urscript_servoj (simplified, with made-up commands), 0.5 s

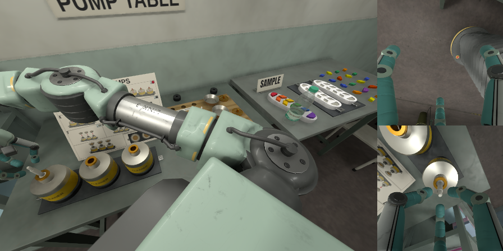R joints 97 -14 -92 42 -120 113 112, 573 112 180, 0 0 -100, 7 100 0, 32, tips 0 -24 146, 21 12 147, -21 12 146. L joints 96 84 -80 135 -122 125 -63, 301 384 188, 0 0 -100, 33 -95 0, 142, tips 0 82 147, 71 -41 147, -71 -41 147. Torso joints 446. Base. Head -50 48. Camera 77 -57 567, 43 -52 -74, -77 -64 0
right: servoj([1.7012, -0.2369, -1.6117, 0.7292, -2.0867, 1.9737, 1.9574])
right: rq_move(198)
right: set_thumb([0.000, -0.024, 0.146])
right: set_index([0.021, 0.012, 0.147])
right: set_middle([-0.021, 0.012, 0.146])
left: servoj([1.6683, 1.4699, -1.3975, 2.3541, -2.1377, 2.1851, -1.1027])
left: rq_move(0)
left: set_thumb([0.000, 0.082, 0.147])
left: set_index([0.071, -0.041, 0.147])
left: set_middle([-0.071, -0.041, 0.147])
set_torso([0.446])
set_base([0.000, 0.000, 0.0000])
set_head([-0.8770, 0.8361])

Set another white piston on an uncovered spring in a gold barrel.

right: servoj([1.7637, 0.1238, -1.5752, 1.2478, -2.0680, 2.0182, 2.0885])
right: rq_move(197)
right: set_middle([-0.021, 0.012, 0.147])
set_base([0.000, 0.000, 0.0002])
